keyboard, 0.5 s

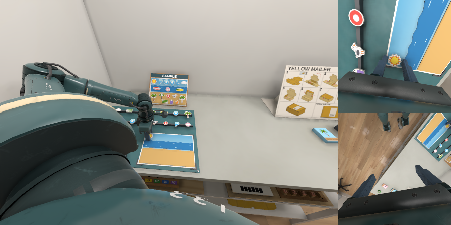R 328 42 124, 0 100 0, -71 0 71, 110. L -104 531 416, 0 100 0, -9 0 -100, 41. Base. Head 45 42. Camera 547, 0 67 74, 100 0 0

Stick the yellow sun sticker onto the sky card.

L> r9 x18
